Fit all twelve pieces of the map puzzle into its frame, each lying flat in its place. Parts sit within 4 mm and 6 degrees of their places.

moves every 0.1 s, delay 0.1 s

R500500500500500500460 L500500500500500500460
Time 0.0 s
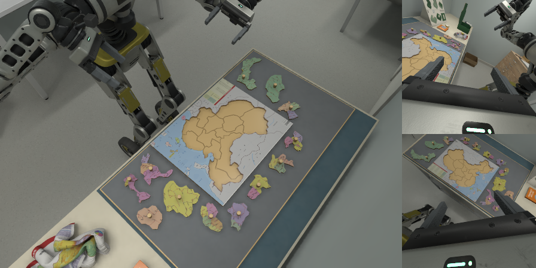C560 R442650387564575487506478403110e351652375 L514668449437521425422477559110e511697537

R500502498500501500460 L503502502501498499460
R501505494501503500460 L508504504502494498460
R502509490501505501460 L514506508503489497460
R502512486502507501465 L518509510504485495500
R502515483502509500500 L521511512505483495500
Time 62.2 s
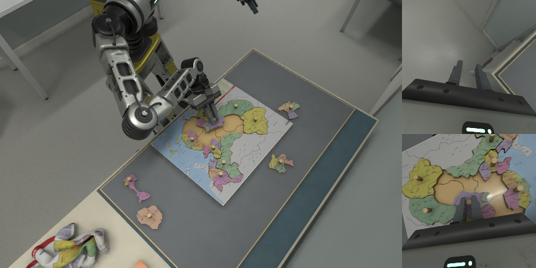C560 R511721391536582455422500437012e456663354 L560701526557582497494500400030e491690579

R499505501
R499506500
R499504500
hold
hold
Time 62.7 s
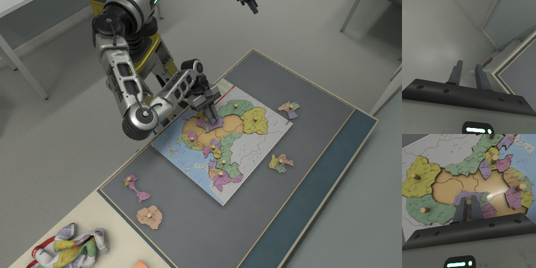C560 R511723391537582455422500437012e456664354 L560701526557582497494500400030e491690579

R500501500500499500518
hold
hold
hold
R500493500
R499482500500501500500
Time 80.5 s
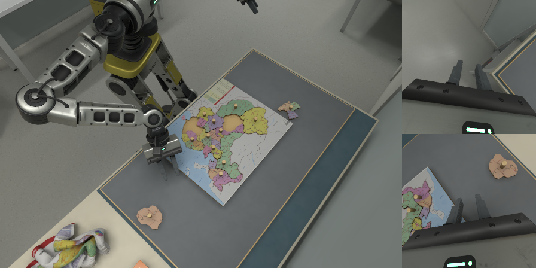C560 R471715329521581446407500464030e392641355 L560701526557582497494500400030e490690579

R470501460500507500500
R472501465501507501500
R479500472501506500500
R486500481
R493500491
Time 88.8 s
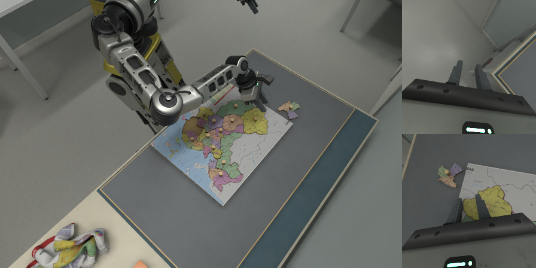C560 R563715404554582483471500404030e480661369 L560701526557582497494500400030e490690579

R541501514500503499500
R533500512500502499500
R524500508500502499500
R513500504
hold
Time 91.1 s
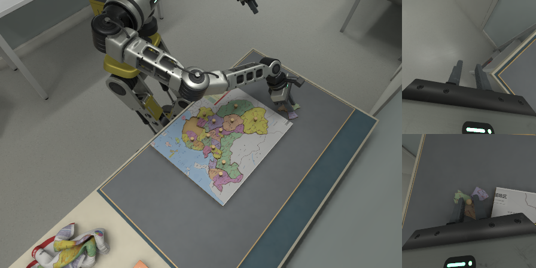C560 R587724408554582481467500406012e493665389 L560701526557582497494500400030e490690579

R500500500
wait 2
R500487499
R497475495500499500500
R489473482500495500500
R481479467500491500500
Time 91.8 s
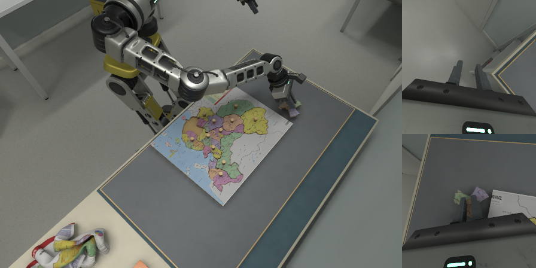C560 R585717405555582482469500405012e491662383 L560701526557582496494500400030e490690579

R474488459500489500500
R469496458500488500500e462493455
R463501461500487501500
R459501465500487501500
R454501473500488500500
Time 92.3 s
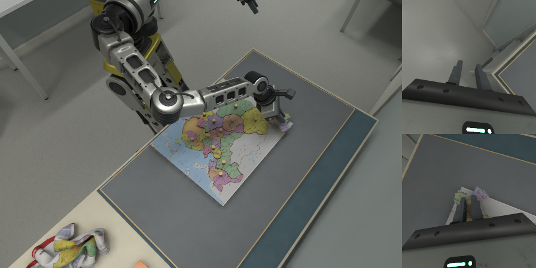C560 R567714384557582494491499400012e470658360 L560701526557582496494500400030e490690579

R450500481500488500500
R447500488500488501500
R446501494501489501500
R445501500501490500500
R445501504500490500500
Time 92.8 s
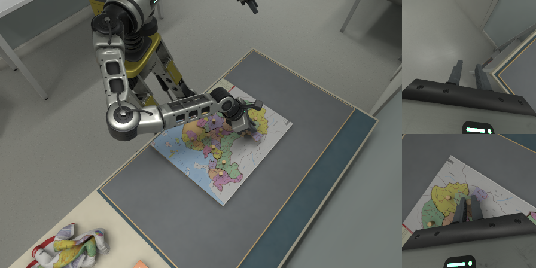C560 R539713378558581507512500401012e442656348 L560701526557582496494500400030e490690579

R445501508500490501500
R445502510500491501500
R445502512500492501500
R446501513500492501500
R447502514501492500500
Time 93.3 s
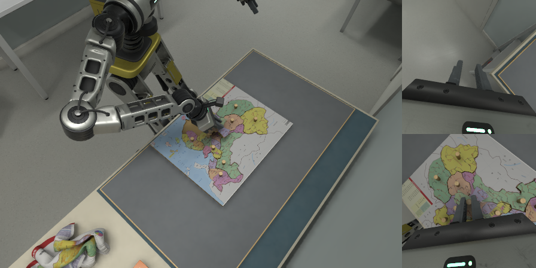C560 R510713383555582515528499404012e415650347 L560701526557582496494500400030e490690579

R449505515501492500500
R459511512500494501500
R472517508500496501500
R486517504
R496512501
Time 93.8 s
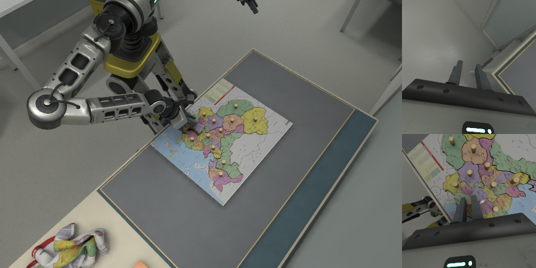C560 R491718389554582521537500407012e402645351 L560701526557582497494500400030e490690579

R500507500
hold
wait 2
R501500500
R501501500
R500502500
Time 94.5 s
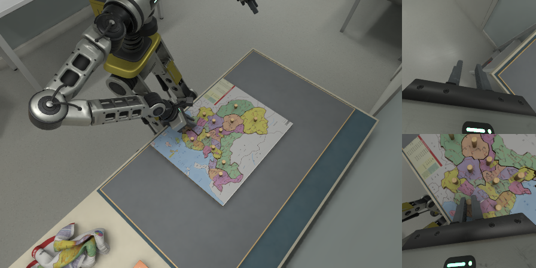C560 R491721389553582521537500407012e402645351 L560701526557582497494500400030e490690579

R499504500
R500505500
R500505500
R500503500
hold
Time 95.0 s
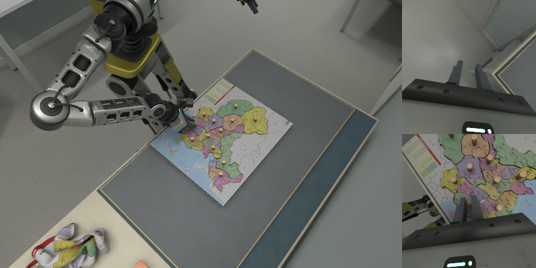C560 R491722389554582521537500407012e403646351 L560701526557582497494500400030e490690579

hold
R500500500500500500500
hold
hold
hold
R500500500500500500518
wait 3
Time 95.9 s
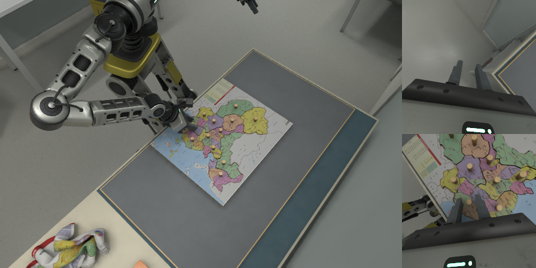C560 R491722389554582521537500407030e403646351 L560701526557582497494500400030e490690579

R500497500
R500488500
R503478497500501500500
R509470491500502500500
R517469484500504500500
R526476475500506500500
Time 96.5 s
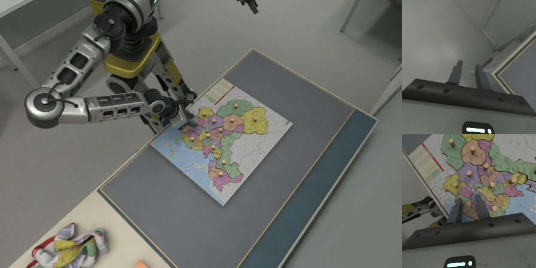C560 R494712386554582520535500406030e400643351 L560701526557582497494500400030e490690579

R533483469500507500500
R537486467500508500500
R537486467500509500500
R537485468500511500500
R533484475500513500500
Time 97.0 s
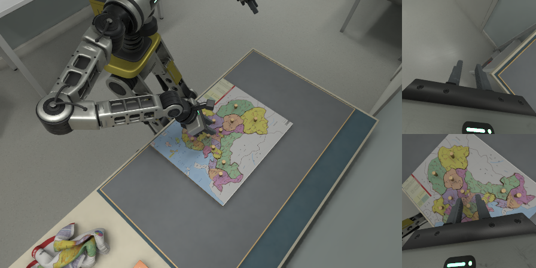C560 R511703370556582512521500402030e413648348 L560701526557582497494500400030e490690579

R523482490500516500500
R509481506500517499500
R495483522499516499500
R487486529499513500500
R486489526500510500500
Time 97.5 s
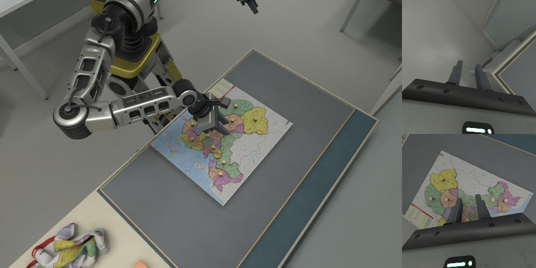C560 R517694371557582496493500400030e419649347 L560701526557582497494500400030e490690579

R490494518501506500500
R495498509500503500500
hold
R500500500500500500500
hold
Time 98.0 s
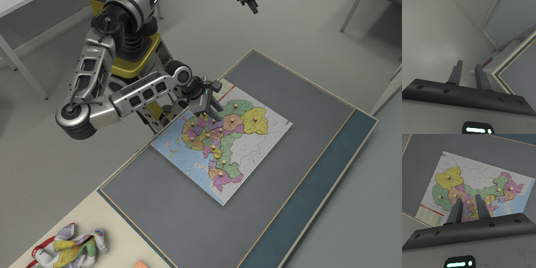C560 R514692378557582491485500401030e420649347 L560701526557582497494500400030e490690579

hold
hold
hold
hold
hold
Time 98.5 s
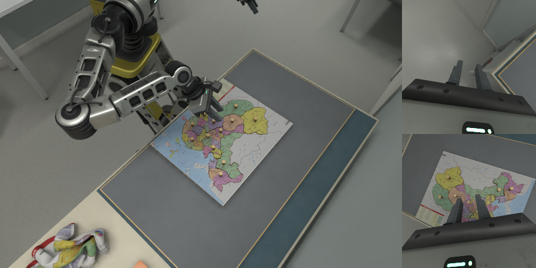C560 R514692378557582491485500401030e420649347 L560701526557582497494500400030e490690579

hold
hold
hold
hold
hold
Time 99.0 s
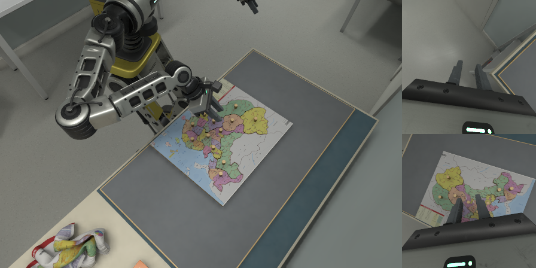C560 R514692378557582491485500401030e420649347 L560701526557582497494500400030e490690579

done
